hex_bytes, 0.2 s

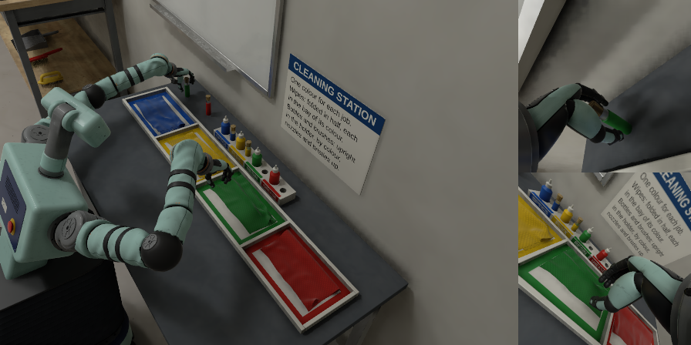R -65 908 918, 5 100 4, 81 -7 58, 27, tips 13 19 104, 18 59 105, 3 59 105. L -256 1013 1627, 14 97 17, -62 22 -75, 50, tips 12 -8 105, 18 -70 105, 3 -70 105. Base. Camera 1066, 5 68 73, 100 -7 0

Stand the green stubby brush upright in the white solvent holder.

800800800800800800AA48008008008008008008008008008008008008008008008258007E0800800821800806821800800800800
